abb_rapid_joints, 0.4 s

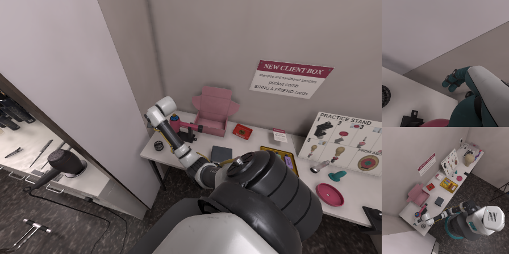R joints 24 10 102 3 -83 -14, 552 -317 212, 10 -27 -96, 99 16 5, 74, tips 15 2 124, 24 91 126, 7 91 126, -10 40 66, -21 39 60. Torso joints 455. Base. Head -45 47. Camera 48 -60 738, 48 -48 -73, -71 -71 0
MoveAbsJ [23.8,9.9,101.6,2.7,-83.1,-14.2], vmax, fine, tool0;
g_MoveTo 73.6;
Set_thumb [15.2,2.5,124.2];
Set_index [24.0,91.2,125.6];
Set_middle [6.5,91.0,125.6];
Set_ring [-10.4,40.1,65.6];
Set_little [-21.4,39.0,59.6];
Set_torso [455.4];
Set_base [0.0,0.0,0.0];
Set_head [-45.1,46.8];

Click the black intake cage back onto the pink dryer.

MoveAbsJ [13.8,11.6,100.9,22.0,-66.8,-51.3], vmax, fine, tool0;
g_MoveTo 73.4;
Set_index [23.9,91.2,125.6];
Set_middle [5.9,90.9,125.9];
Set_ring [-10.5,40.0,65.7];
Set_little [-21.0,39.1,59.7];
Set_base [-0.1,0.0,0.0];
Set_head [-45.0,46.7];
